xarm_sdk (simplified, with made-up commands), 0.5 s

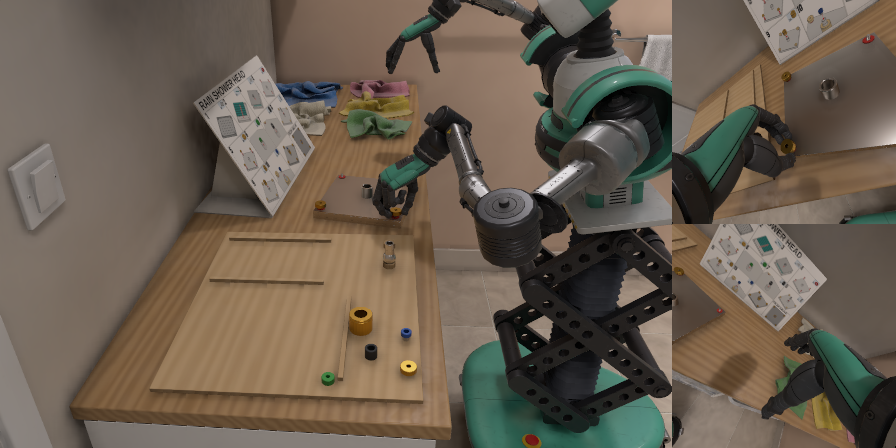R 399 -328 239, 0 0 -100, 100 0 0, 96, tips 15 -12 123, 21 106 124, 4 106 125, -13 107 122, -28 104 102. L 438 77 38, -1 -2 -100, -99 -15 1, 21, tips 15 -29 124, 24 -65 125, 6 -64 125, -10 -40 65, -22 -39 59. Base. Camera 446 1185 625, 10 -87 -49, -100 -10 -3
right.set_servo_cartesian([399.5, -328.0, 238.7, -179.8, -0.1, 90.0])
right.set_gripper_position(850)
right.move_thumb(15.0, -12.0, 123.1)
right.move_index(21.1, 105.7, 124.2)
right.move_middle(4.0, 106.3, 125.3)
right.move_ring(-12.5, 106.7, 121.6)
right.move_little(-28.1, 104.4, 102.2)
left.set_servo_cartesian([438.0, 77.5, 38.3, 179.4, -1.2, -81.4])
left.set_gripper_position(183)
left.move_thumb(14.6, -28.9, 124.4)
left.move_index(23.9, -64.6, 125.4)
left.move_middle(6.2, -64.3, 125.3)
left.move_ring(-9.6, -39.6, 65.2)
left.move_little(-21.6, -39.1, 58.7)
base.move(0.0, 0.0, 0.0)

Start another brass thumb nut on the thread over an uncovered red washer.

right.set_servo_cartesian([399.6, -327.7, 238.7, -179.8, -0.2, 90.0])
left.set_servo_cartesian([438.0, 77.8, 37.8, 179.7, -0.6, -125.5])
left.set_gripper_position(10)
left.move_thumb(17.1, -51.8, 116.5)
left.move_index(21.8, -54.4, 121.8)
left.move_middle(5.8, -56.0, 120.8)
left.move_ring(-9.6, -40.4, 61.5)
left.move_little(-20.8, -40.1, 55.7)
